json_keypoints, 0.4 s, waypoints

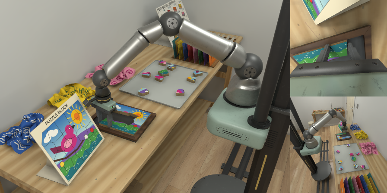R 550 360 836, 0 0 -100, 99 -14 0, 51. Base. Camera -132 1209 1651, 41 -74 -53, -87 -49 1
{"arm": {"points": [550.3, 360.6, 956.3, 515.3, 365.5, 836.2, 585.7, 355.3, 836.3]}, "base": [0.0, 0.0, 0.000]}

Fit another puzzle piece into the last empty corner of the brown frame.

{"arm": {"points": [550.3, 360.3, 961.1, 508.3, 366.6, 841.0, 593.0, 354.4, 841.2]}, "base": [0.0, 0.6, 0.000]}
